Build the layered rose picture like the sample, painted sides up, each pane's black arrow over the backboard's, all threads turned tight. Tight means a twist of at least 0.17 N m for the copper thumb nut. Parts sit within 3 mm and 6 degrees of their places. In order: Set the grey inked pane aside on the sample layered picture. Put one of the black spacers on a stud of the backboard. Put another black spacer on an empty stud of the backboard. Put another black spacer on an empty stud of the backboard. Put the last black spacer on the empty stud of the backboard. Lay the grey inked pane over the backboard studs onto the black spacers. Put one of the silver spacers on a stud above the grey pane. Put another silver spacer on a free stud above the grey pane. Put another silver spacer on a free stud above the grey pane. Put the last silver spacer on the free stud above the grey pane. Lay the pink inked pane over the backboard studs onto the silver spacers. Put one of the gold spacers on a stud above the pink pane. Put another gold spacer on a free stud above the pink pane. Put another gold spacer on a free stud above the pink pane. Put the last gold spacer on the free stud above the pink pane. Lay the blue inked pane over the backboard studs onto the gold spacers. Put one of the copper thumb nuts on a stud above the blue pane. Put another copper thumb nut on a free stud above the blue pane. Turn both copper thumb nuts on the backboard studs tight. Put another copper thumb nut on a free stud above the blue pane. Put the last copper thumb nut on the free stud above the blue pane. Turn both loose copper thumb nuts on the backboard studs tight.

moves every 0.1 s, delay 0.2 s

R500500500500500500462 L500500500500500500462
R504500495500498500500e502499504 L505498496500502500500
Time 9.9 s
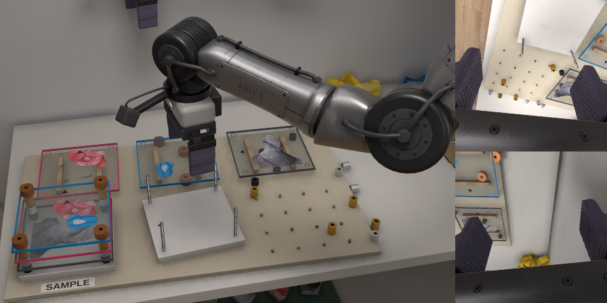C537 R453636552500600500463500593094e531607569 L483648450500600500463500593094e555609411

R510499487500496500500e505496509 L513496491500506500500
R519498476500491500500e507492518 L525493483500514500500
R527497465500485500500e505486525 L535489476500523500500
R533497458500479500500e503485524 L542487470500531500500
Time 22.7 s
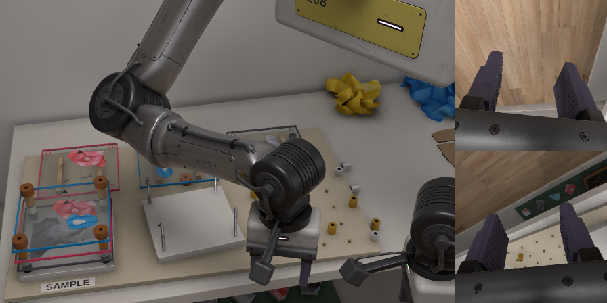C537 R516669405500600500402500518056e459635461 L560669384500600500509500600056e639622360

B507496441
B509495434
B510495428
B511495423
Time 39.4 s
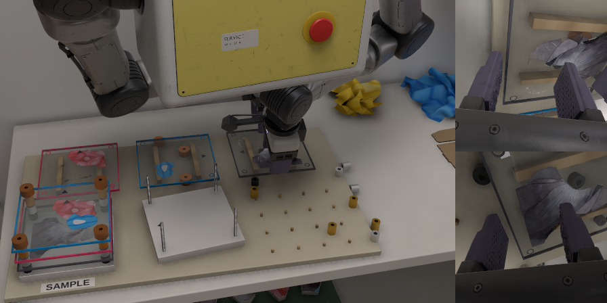C537 R522694506495596527484472595056e587639545 L518694534505596472516472405056e446648504

hold
R499500501
hold
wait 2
R501506499 L500506500
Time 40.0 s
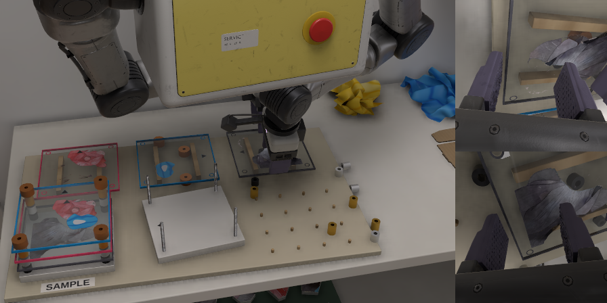C537 R522694506496596527484472595056e587639545 L518694534505596472516472405056e446648504

R501512500 L500512500
R501514501 L500513498
R500510503 L501509497
R499505505 L501505495
R498501506 L501501494
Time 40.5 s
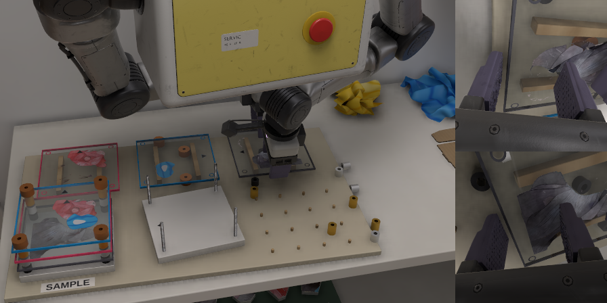C537 R522697506496596527484472595056e587640544 L518697534505596472516472405056e446649503

R499494504 L500495496
R500488503 L500488498
R500481503 L501481498
R500476503e498494507 L501476498
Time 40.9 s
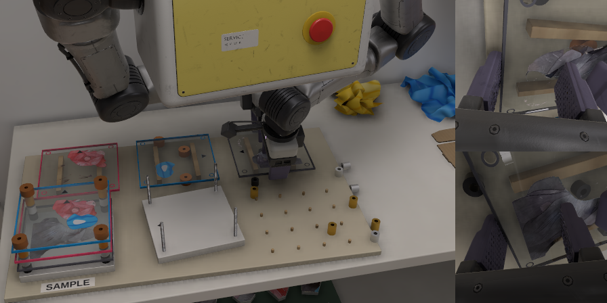C537 R522698507496596527484473595057e587639545 L518698532504596473517473405057e446650502

R499473503e497494508 L501474498
R499474503e497495507 L500474499e495492510
R499478502 L501478498e494490513
R499483503 L500483498e494491511
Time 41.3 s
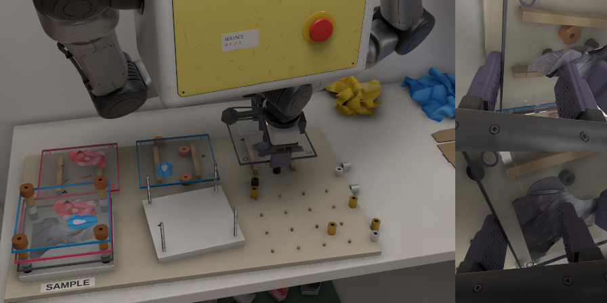C537 R522688507496596527483473595057e587637547 L518688532505596473517473405057e444648505

R499490502 L500491498e497495506
hold
hold
hold
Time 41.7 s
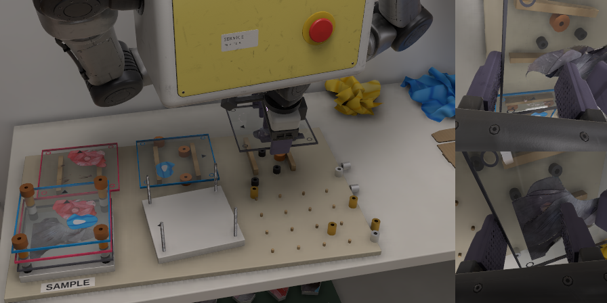C537 R522682507496596527483473595057e586636548 L518682532504596473517473405057e443645508

hold
L501500498 B501506500
B502518501
B504532502
B506545502
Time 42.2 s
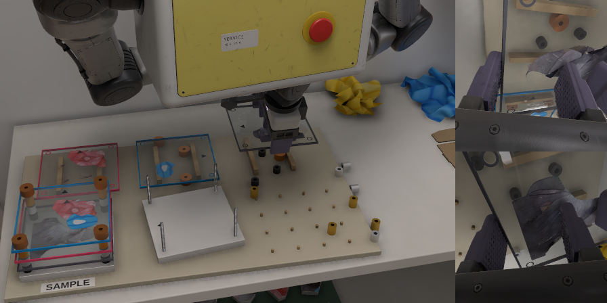C537 R522682507496596527483473595057e586636548 L518682532505596473517473405057e442645508

B507554502
R498500503 B507561502
B507566502
B508568502
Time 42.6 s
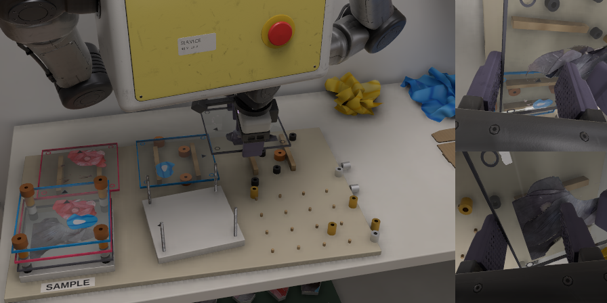C537 R505682504496596527483473595057e569636545 L501682529505596473517473405057e426645505

B509565503
B508560503
B506553502
B505543501
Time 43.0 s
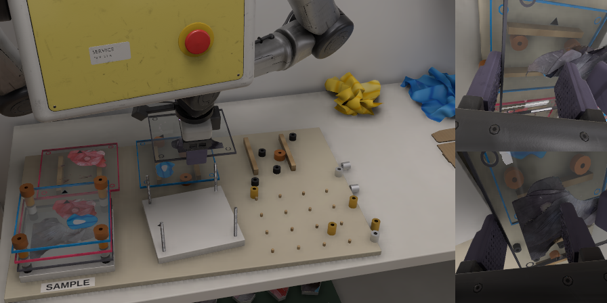C537 R478682499495596526482473595057e542636540 L473682523505596473518473405057e399645499

B504531501
B503517501
hold
hold
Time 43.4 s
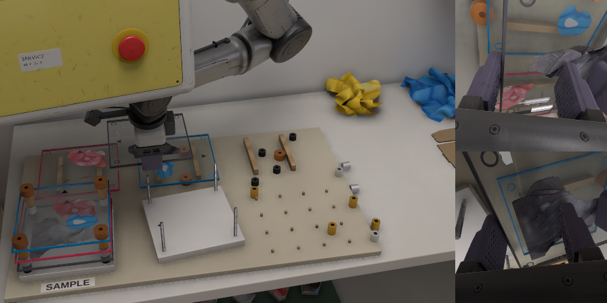C537 R459682495495596526482473595057e523636537 L454682520505596473518473406058e380645494

hold
hold
hold
hold
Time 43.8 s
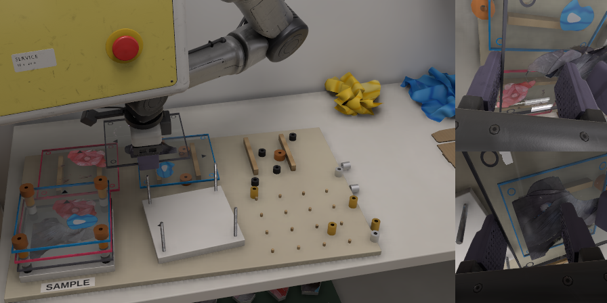C537 R459682495495596526482473595058e522636537 L454682520505596473518473406058e379645494

hold
R499498502 L500498498
R499492502e500492501 L500493498e500493499
R499484503e500483501 L501484498e500484499
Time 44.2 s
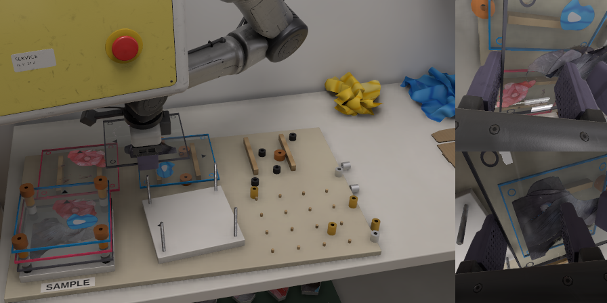C537 R458682495495596526482473595057e522636537 L454682520505596473518473406058e379645494

R500476503e500476501 L501476498e500478500
R500472503e500476501 L501472498e500477501
R499473502e500477501 L500474498e500478500
R499476502e500477500 L500477498e500478499
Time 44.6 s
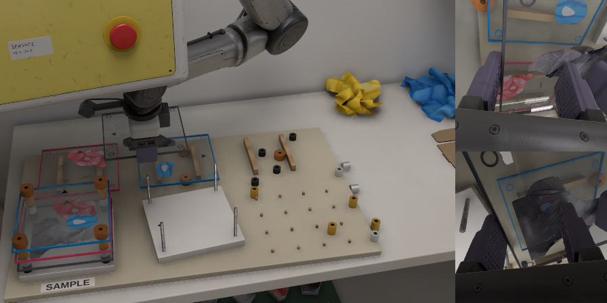C537 R458676495495596526482473595058e521631537 L453676520505596473518473406058e379639495

R499477503e500477501 L501478498e500478499
R500479502e501477500 L501479498e500479499
R499485503e501479500 L501485498e501481498
Re501487500
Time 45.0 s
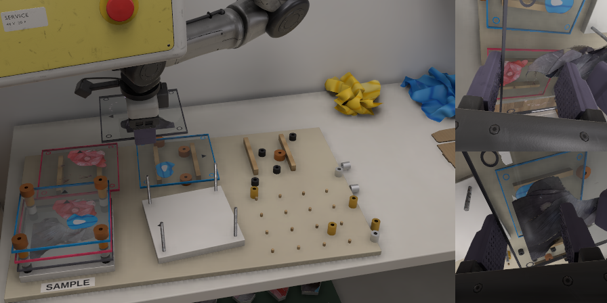C537 R458666495495596526482473595057e521622537 L453666520505596473518473406058e379630495

R499499502
hold
hold
hold
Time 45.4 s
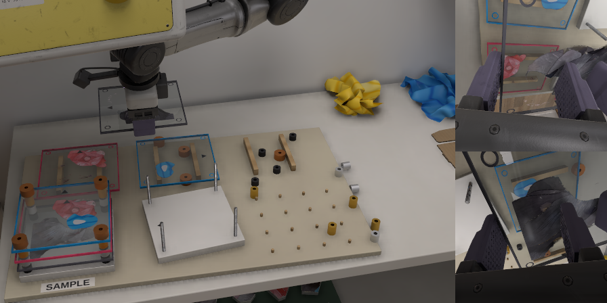C537 R458663495495596526482473595057e522616537 L453662520505596473518473406058e379625494

R496500496 L497501492e492499501
R492502488 L493503484e484498501
R485506477 L486506473499501500500e478503493
R481508470 L482508465e475509484
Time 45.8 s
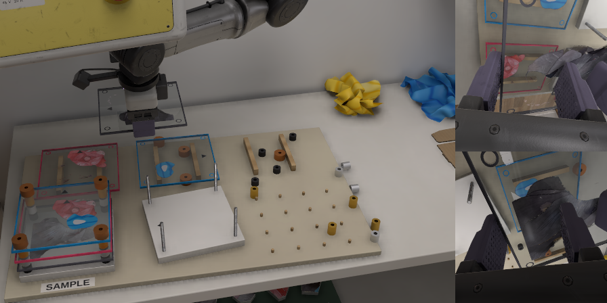C537 R458663493495596527482473595057e521617536 L453663518505596473518473406057e378625495

R477511462 L479511458
R475512458501501500500 L477513454
R474512456 L476513452499501500500
R474512457 L476513452
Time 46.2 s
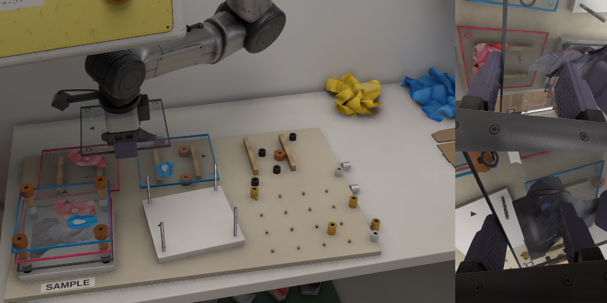C537 R449667478496596527482473595057e506630525 L444667503505596473518473405057e365629487

R475512457500501501500e464520464 L476513453499501500500
R475512457 L476513453
R475512457 L476513453
R475512458 L476512454499501500500
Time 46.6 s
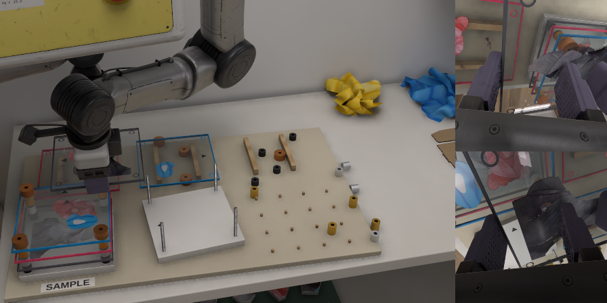C537 R440672462495596527483473595057e495638514 L435671487505596474517473405057e356631478

R478510464 L479511459
R482509472 L484510467
R489511482 L490511478
R494513490 L494513487
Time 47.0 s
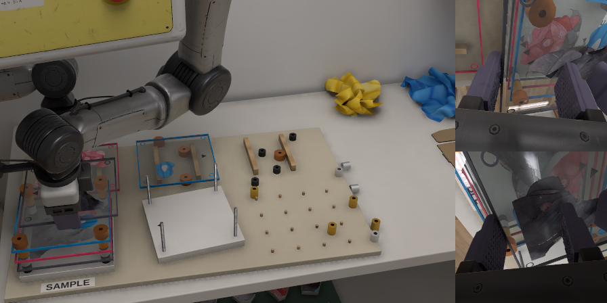C537 R430677444495596527483473595057e482643496 L425677469504596474517473405058e344633464

R498510493 L497509497
R500504493 L498504504
R501500494 L499500506
hold
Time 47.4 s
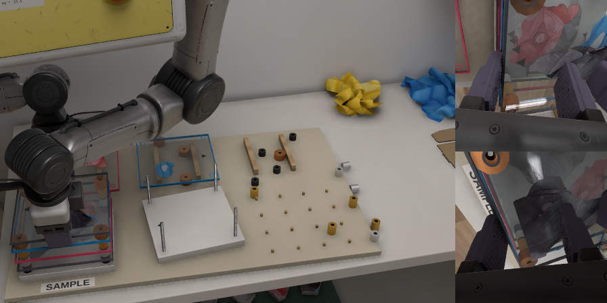C537 R428680441495596527484473595056e481644493 L424680467504596473516473405056e342633461

hold
hold
R500490500e493498504 L496496502502493500500
R504482503500500500474e482493516 L493492505505484501500
R515482515e490490531 L489489507507474503500
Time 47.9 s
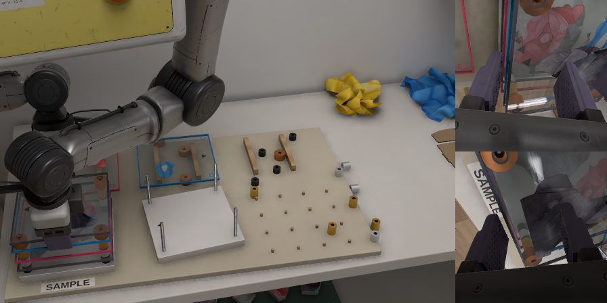C537 R429680440495596527484473595056e481644491 L423680468505596473517472405056e342633462

R528489528499500499500e512490539 L488488509509467504500
R538496536498500498500e533491541 L489488510509463505500
R541501538497500499500e542488542 L488488509509462507500
R541504539496500499500e546484544 L486487509508462508500
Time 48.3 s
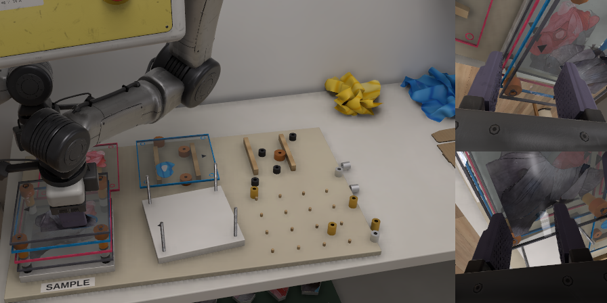C537 R436674447495596526483474595041e479641502 L419675471509599486553484417056e338632455

R541505539496500499500e548479543 L486486510507466508500
R541505539496499499500e549474541 L486487508504477506500
R541505539496499499500e551469539 L488489506501489503500
R541504539495499499500e560466531 L493494504500496501500
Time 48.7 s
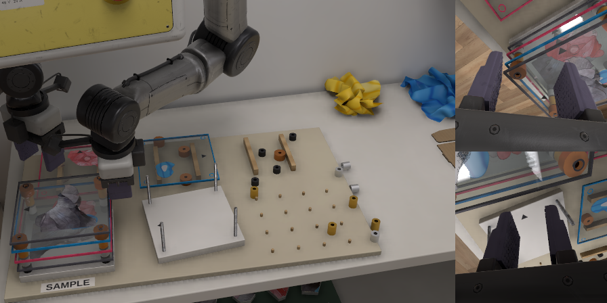C537 R453675463496598521483479596030e497635519 L414670475502600499587498452056e337634446

R541504538495499499500e569464520 L497498502
R542504538495500499500e574461509
R541504539495500499500e569456506
R540504539495499499500e565454499
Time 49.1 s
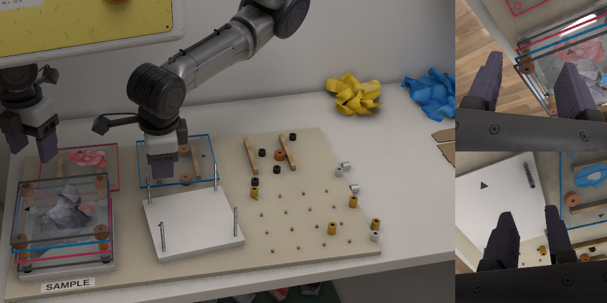C537 R472677480498599513481487597030e529617532 L411668476501600500590499457056e336633445

R541504539495499499500
R542505538496499499500
R541504539496500499500
R540504539496500499500e539458487
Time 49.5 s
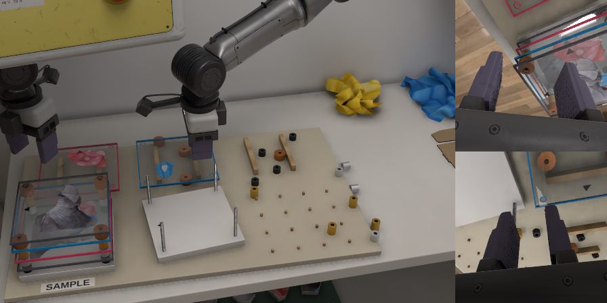C537 R487679494499600506480494598030e548603532 L411668476501600500590499457056e336633445

R541504538497500499500
R540506537498499499500
R537508536498499500500
R530517530
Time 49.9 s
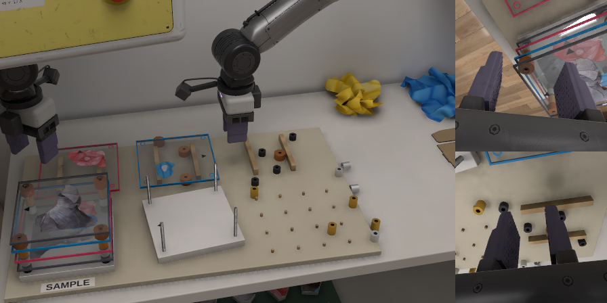C537 R504680509500600501480499598030e564585528 L411668476501600500590499457056e336633445

R524526523
R513529513
R506525506
R502515501
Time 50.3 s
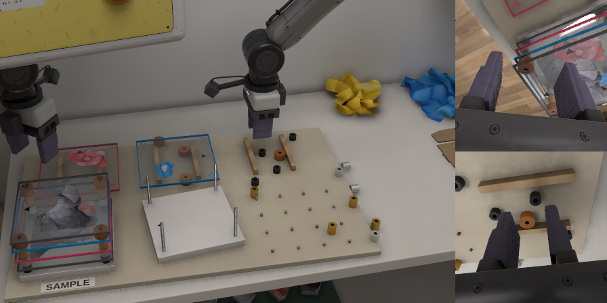C537 R516688521500600500479500598030e568579525 L411668476500600500590499457056e336633445

hold
hold
hold
R500507500
R501515500
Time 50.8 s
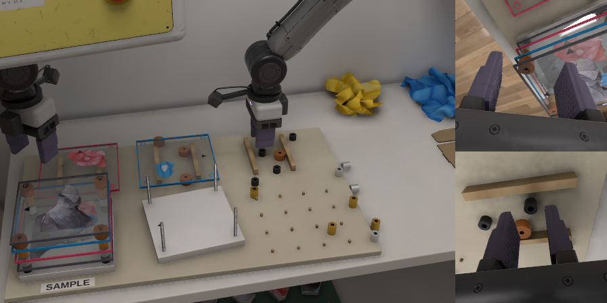C537 R516694522500600500479500598030e566582527 L411668476500600500590499457056e336633445

R501519499
R500517500500500500470
R500511500
R499505500
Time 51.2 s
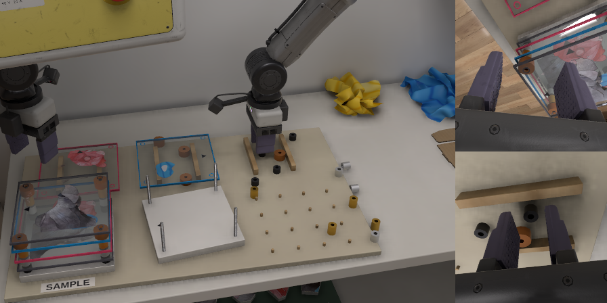C537 R517698521500600500479500598030e564586527 L411668476500600500590500457056e336633445

hold
hold
hold
hold
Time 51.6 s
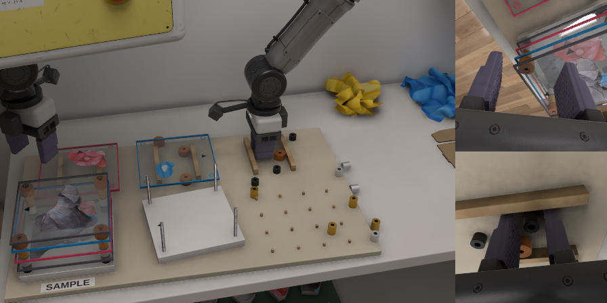C537 R517701521500600500479500598023e562588528 L411668476500600500590499457056e336633445

hold
hold
R500491500
R497481498e506487500
R488474491500502500500
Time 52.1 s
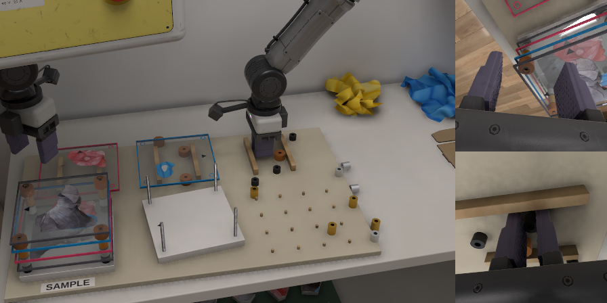C537 R517701521500600500479500598014e562588528 L411668476500600500590499457056e336633445

R476472482500504500500
R466476473500506500500
R461482469500509500500
R458485467500512500500
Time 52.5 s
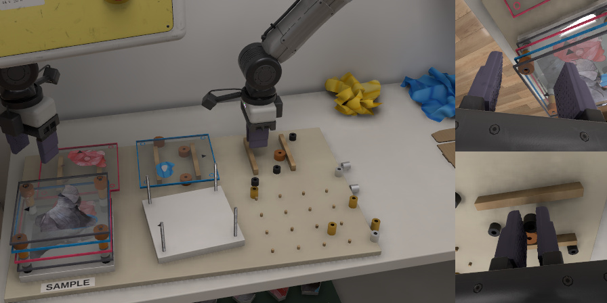C537 R512692518500600500482500598014e565584527 L411668476500600500590499457056e336633445

R457485467500514500500e478528507
R458485467500514500500
R458486467500515500500
R458486466500515500500
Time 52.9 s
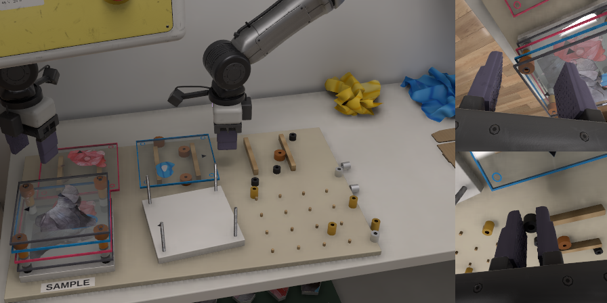C537 R495685505500600500497500600014e559593529 L411668476500600500590499457056e336633445

R458485466500514500500
R459485467500513500500e462539496
R460486468500511500500e459538494
R464488472500508500500e462533492
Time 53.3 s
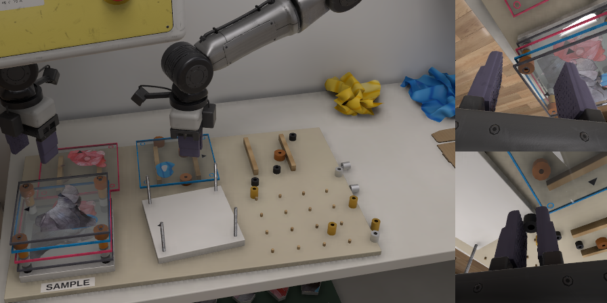C537 R478679492500600500518500598014e547608529 L411668476500600500590499457056e336633445

R471491477499506500500e468527490
R480499484e477518492
R488506490e486512494
R494506496e493505497
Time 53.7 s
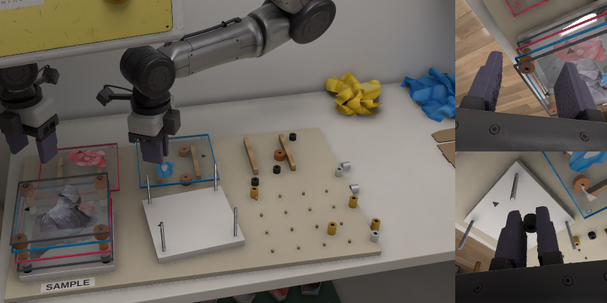C537 R462674479500600500531500595014e529624525 L411668476500600500590500457056e336633445

hold
hold
hold
hold
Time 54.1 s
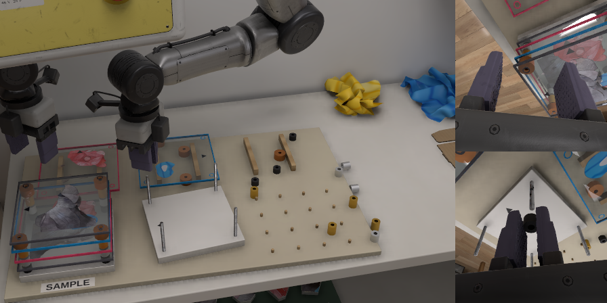C537 R460675478500600500531500595014e527625524 L411668476500600500590499457056e336633445

hold
R501505500
R502509500
R501510499
R500508500
R500507500
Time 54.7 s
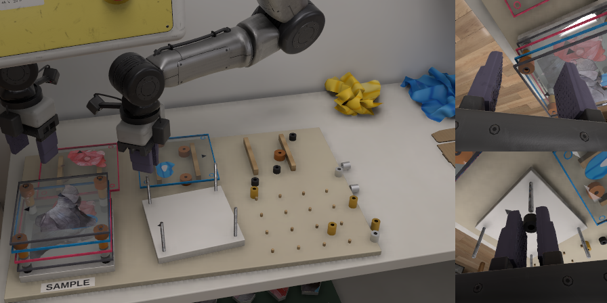C537 R460677478500600500531500595014e528625524 L411668476500600500590499457056e336633445

R500507500
R500512500
R500518500
R500527500
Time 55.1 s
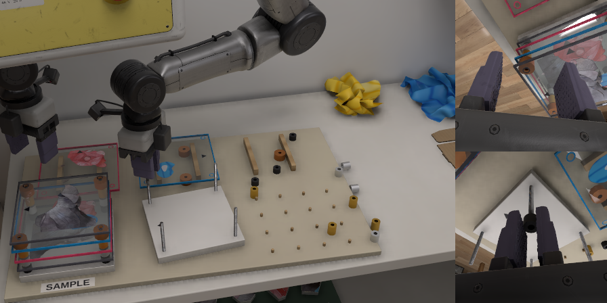C537 R461680477500600500531500595014e528625523 L411668476500600500590499457056e336633445

R500533500e497505496
R500531500e496505496
R500523500501500501514e497504497
R500513500
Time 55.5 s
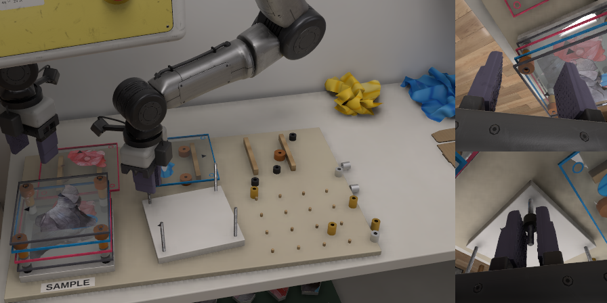C537 R461692477501600500531500595014e527627521 L411668476500600500590499457056e336633445

R500506500500500500500
hold
hold
hold
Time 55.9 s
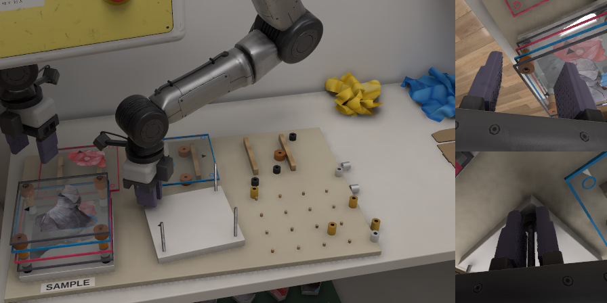C537 R461697477500600500531500595014e526628520 L411668476500600500590499457056e336634445

hold
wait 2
R500490500
R500479500
R500464500
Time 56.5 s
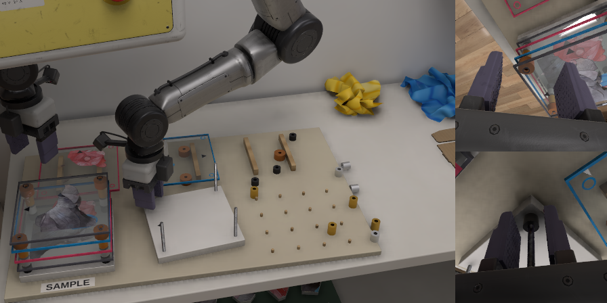C537 R460697477500600500531500595028e526628520 L411668476500600500590499457056e336634445

R502456501500500500503
R510454508500499500500e512484513
R521462517e522475517
R533480526500497500500
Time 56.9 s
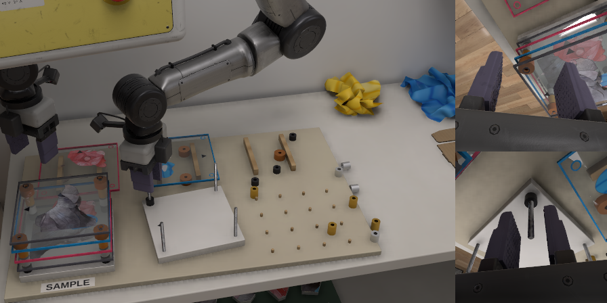C537 R461684478500600500531500595028e528626522 L411668476500600500590499457056e336633445

R540498531500495500503
R544509534500494500500
R544511535500493500500
R543511535500492500500
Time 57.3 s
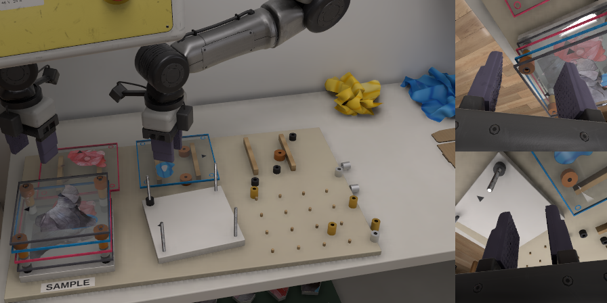C537 R472675487500600500527500596031e541613528 L411668476500600500590499457056e336633445

R543511535500492500500e533458499
R544512535500492500500e529461496
R543511535500492500500e526464494
R543511534500491500500e522469492
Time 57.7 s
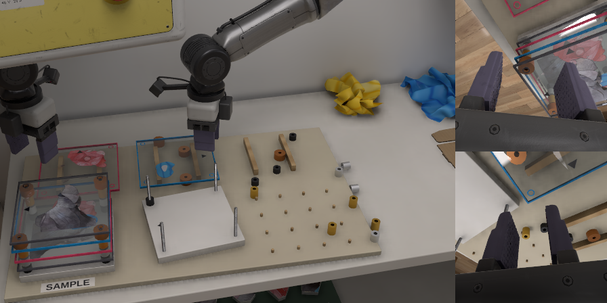C537 R490680501500600500517500599031e558596528 L411668476501600500590499457056e336633445

R543511534500492500500e518472492
R544511534500492499500
R544511534501493499500
R542511534501493500500 L500500500
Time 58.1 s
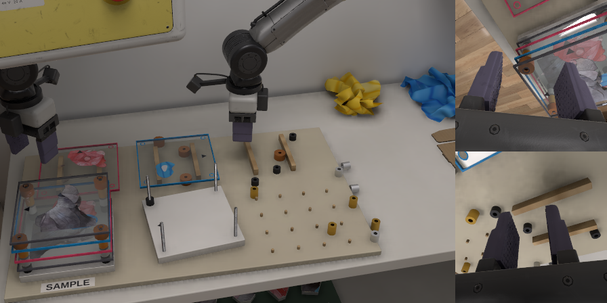C537 R508684515500600500505500600031e567582525 L411668476500600500590499457056e336633445

R541511534500494500500
R536509530500495500500
R530509524
R521510516
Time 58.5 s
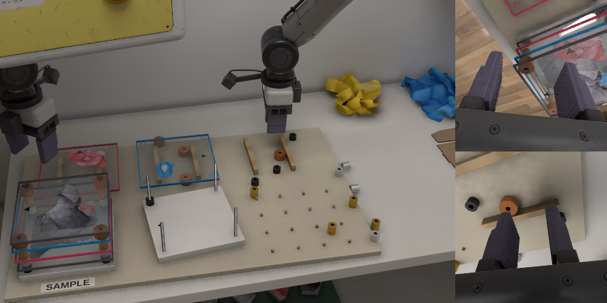C537 R526689528500600500495500600031e571575522 L411668476500600500590499457056e336633445

R513510511
R506507505
R502503501
hold
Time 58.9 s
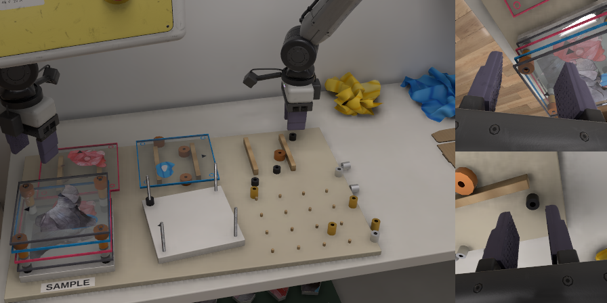C537 R535693536500600500493500600031e572575522 L411668476500600500590499457056e336633445

hold
R500507500
R500515499
R499519499
